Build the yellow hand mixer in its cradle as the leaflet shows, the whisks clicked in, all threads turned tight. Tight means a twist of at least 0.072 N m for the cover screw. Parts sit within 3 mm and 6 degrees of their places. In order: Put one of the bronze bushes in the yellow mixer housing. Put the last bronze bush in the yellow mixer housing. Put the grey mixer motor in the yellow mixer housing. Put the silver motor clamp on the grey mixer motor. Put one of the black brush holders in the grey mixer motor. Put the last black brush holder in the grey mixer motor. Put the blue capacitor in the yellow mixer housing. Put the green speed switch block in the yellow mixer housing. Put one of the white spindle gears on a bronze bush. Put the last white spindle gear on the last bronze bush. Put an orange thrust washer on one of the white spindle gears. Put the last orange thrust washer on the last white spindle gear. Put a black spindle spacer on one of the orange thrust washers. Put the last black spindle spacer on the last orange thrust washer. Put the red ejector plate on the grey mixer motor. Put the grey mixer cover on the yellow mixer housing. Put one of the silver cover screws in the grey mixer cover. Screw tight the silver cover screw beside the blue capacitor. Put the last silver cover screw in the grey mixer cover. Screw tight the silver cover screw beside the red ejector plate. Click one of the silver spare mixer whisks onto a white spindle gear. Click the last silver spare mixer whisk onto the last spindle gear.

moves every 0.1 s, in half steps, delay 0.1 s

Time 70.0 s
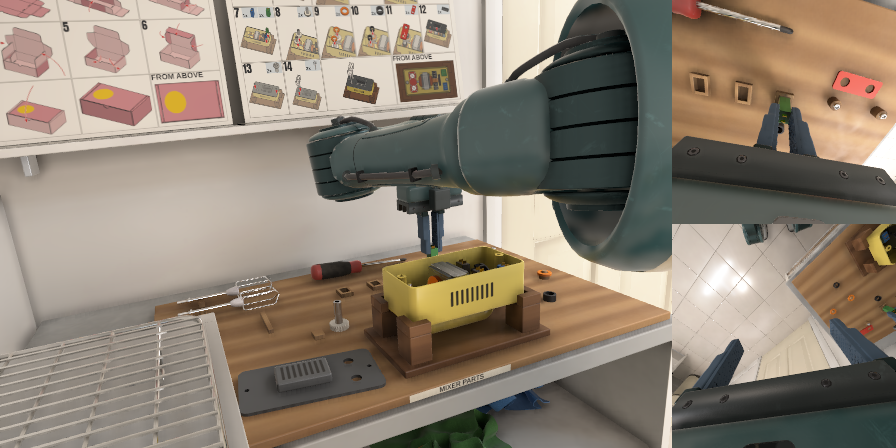C514 R621500406501600500401501517110e679458361 L540570457500600500595500533014e501518391

L503430486501500498500
L505414472
L507408447502500496500
L512416423
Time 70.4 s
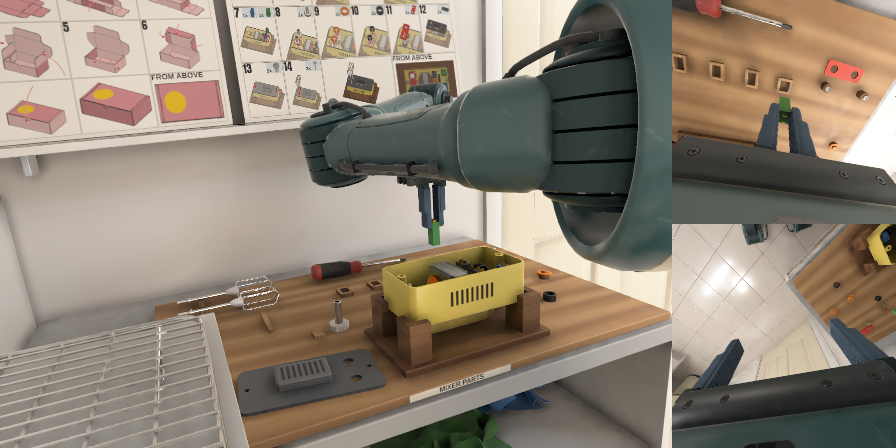C514 R621500406501600500401501517110e679458361 L540556453500600501595499533014e499513390

L516432403499498497500
L519452389497498497500
L518474382500500496500
L518492382500500496500e453494451
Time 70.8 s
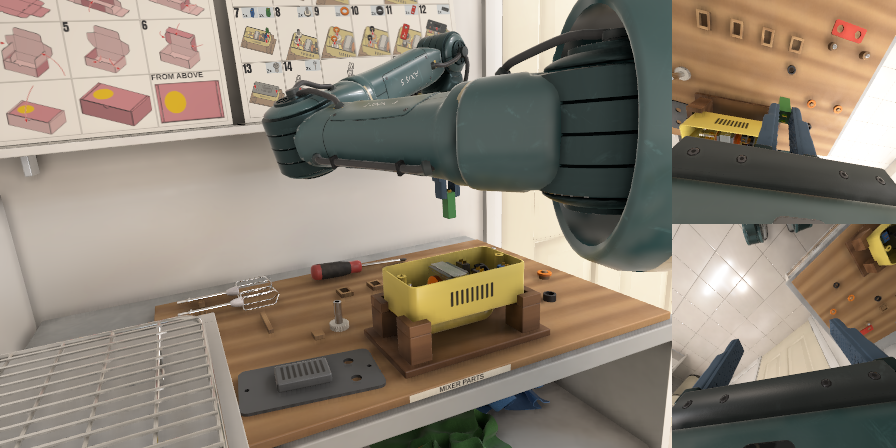C514 R621500406501600500401501517110e679458361 L544541433503600502594497533014e489509383

L517518390
L515538411497500497500
L510556448
L504562480499500497500
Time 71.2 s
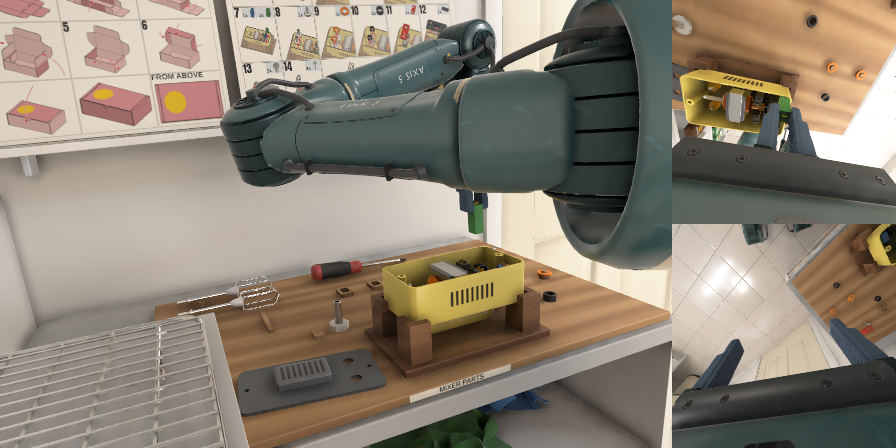C514 R621500406501600500401501517110e679458361 L547543411505600503594494533014e481509373

L502556496
L500544500
L500524500
hold
